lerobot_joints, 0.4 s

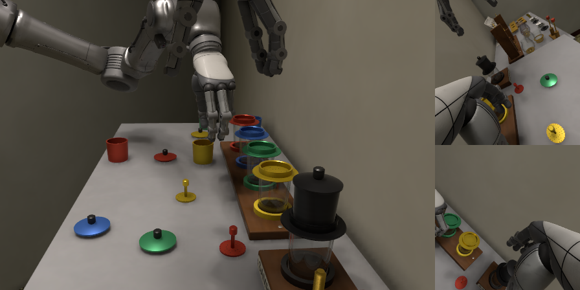R joints 82 55 -54 89 -106 76 -148, 684 -121 296, 0 0 -100, 94 34 0, 104, tips 9 -10 133, 25 112 135, 7 113 135, -11 113 131. L joints 51 40 -33 107 72 -80 -7, 655 110 148, 1 0 -100, -41 91 0, 66, tips 12 -10 134, 26 -92 135, 7 -92 135, -11 -44 71. Torso joints 679. Camera 704 -569 344, -4 95 -32, 100 5 2
{"right_j1.pos": 81.8, "right_j2.pos": 54.7, "right_j3.pos": -53.9, "right_j4.pos": 89.3, "right_j5.pos": -105.6, "right_j6.pos": 75.7, "right_j7.pos": -147.9, "right_grip.pos": 100, "right_thumb_x.pos": 8.8, "right_thumb_y.pos": -10.0, "right_thumb_z.pos": 133.1, "right_index_x.pos": 24.9, "right_index_y.pos": 112.2, "right_index_z.pos": 134.9, "right_middle_x.pos": 6.5, "right_middle_y.pos": 112.7, "right_middle_z.pos": 135.3, "right_ring_x.pos": -11.4, "right_ring_y.pos": 113.1, "right_ring_z.pos": 131.3, "left_j1.pos": 50.9, "left_j2.pos": 39.9, "left_j3.pos": -33.0, "left_j4.pos": 106.9, "left_j5.pos": 72.0, "left_j6.pos": -80.2, "left_j7.pos": -6.6, "left_grip.pos": 64, "left_thumb_x.pos": 11.9, "left_thumb_y.pos": -9.6, "left_thumb_z.pos": 133.8, "left_index_x.pos": 25.8, "left_index_y.pos": -92.0, "left_index_z.pos": 135.3, "left_middle_x.pos": 7.2, "left_middle_y.pos": -92.0, "left_middle_z.pos": 135.2, "left_ring_x.pos": -11.1, "left_ring_y.pos": -43.8, "left_ring_z.pos": 70.7, "t1.pos": 679.1}

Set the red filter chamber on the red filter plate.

{"right_j1.pos": 81.8, "right_j2.pos": 54.7, "right_j3.pos": -54.0, "right_j4.pos": 89.3, "right_j5.pos": -105.6, "right_j6.pos": 75.7, "right_j7.pos": -148.0, "right_grip.pos": 100, "right_thumb_x.pos": 8.8, "right_thumb_y.pos": -9.9, "right_thumb_z.pos": 133.1, "right_index_x.pos": 24.9, "right_index_y.pos": 112.2, "right_index_z.pos": 134.9, "right_middle_x.pos": 6.5, "right_middle_y.pos": 112.7, "right_middle_z.pos": 135.4, "right_ring_x.pos": -11.4, "right_ring_y.pos": 113.1, "right_ring_z.pos": 131.4, "left_j1.pos": 41.1, "left_j2.pos": 50.1, "left_j3.pos": -26.4, "left_j4.pos": 119.9, "left_j5.pos": 84.3, "left_j6.pos": -82.0, "left_j7.pos": -15.9, "left_grip.pos": 64, "left_thumb_x.pos": 12.2, "left_thumb_y.pos": -9.7, "left_thumb_z.pos": 133.9, "left_index_x.pos": 25.7, "left_index_y.pos": -91.4, "left_index_z.pos": 135.3, "left_middle_x.pos": 7.2, "left_middle_y.pos": -91.3, "left_middle_z.pos": 135.3, "left_ring_x.pos": -11.1, "left_ring_y.pos": -43.7, "left_ring_z.pos": 70.6, "t1.pos": 679.1}
